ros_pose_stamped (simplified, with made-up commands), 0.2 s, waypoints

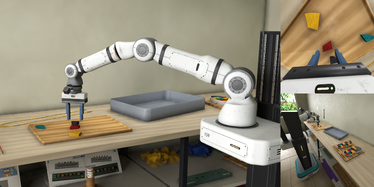R 534 -571 60, 1 0 -100, 80 -60 1, 51. Base. Camera 1048 1013 492, -47 -86 -19, -88 48 1
pose: {position: {x: 0.5336, y: -0.5710, z: 0.0598}, orientation: {x: 0.894, y: 0.448, z: 0.003, w: 0.003}}
gripper: {position: 0.0511}
base: {forward: 0.0000, left: 0.0000, turn_left: 0.000}

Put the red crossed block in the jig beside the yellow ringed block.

pose: {position: {x: 0.5342, y: -0.5724, z: 0.0405}, orientation: {x: 0.894, y: 0.447, z: 0.003, w: 0.002}}
base: {forward: 0.0002, left: 0.0000, turn_left: 0.000}
